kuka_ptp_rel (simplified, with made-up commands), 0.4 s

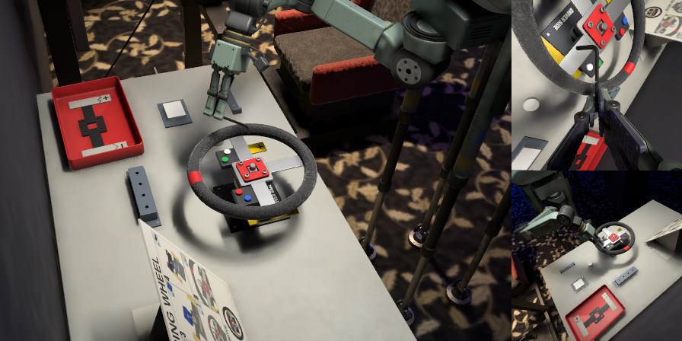R joints 62 97 -65 108 -79 77 -83, 759 27 1034, 41 38 -83, 61 56 56, 4. Torso joints 618. Base. Camera 1033 967 1844, -26 -65 -71, -94 33 4

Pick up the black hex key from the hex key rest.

PTP_REL {A1 -6.32, A2 -11.57, A3 2.78, A4 -2.64, A5 4.66, A6 -6.84, A7 -18.65}
GRIP(0.1)
